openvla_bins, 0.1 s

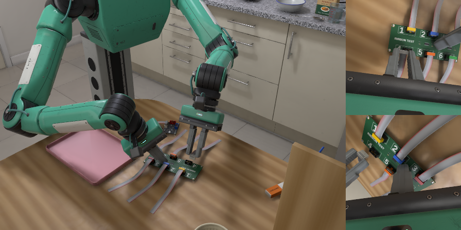R -29 123 951, 50 62 60, -80 59 6, 0. L 58 101 936, -21 97 12, -88 -24 40, 17. Camera 1502, -2 -83 -56

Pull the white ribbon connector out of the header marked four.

128 128 128 128 128 128 0 136 130 129 128 128 128 0
